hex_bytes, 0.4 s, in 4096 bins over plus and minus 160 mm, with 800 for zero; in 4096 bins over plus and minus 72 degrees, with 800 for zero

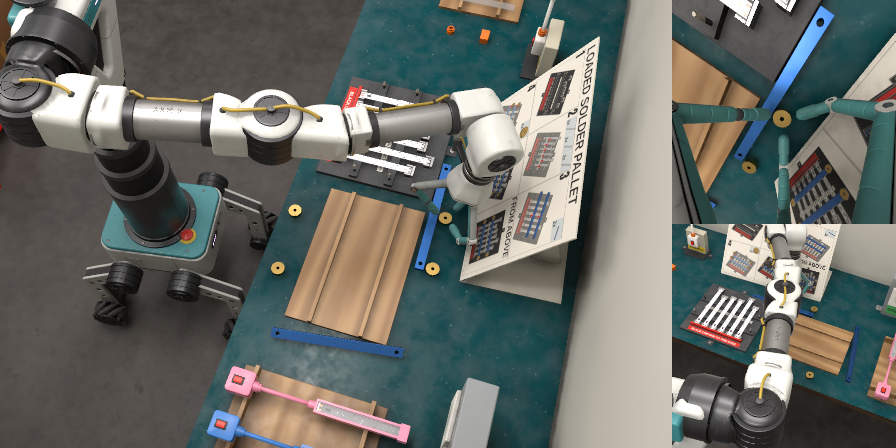R 171 1255 646, -19 98 3, 95 19 -26, 38, tips 0 -26 167, 22 12 167, -22 13 167. Base. Camera 1253, -3 89 46, 100 4 0

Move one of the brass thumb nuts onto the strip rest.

7FC7F785D8057FE800C89800800800800800800800800800800800800
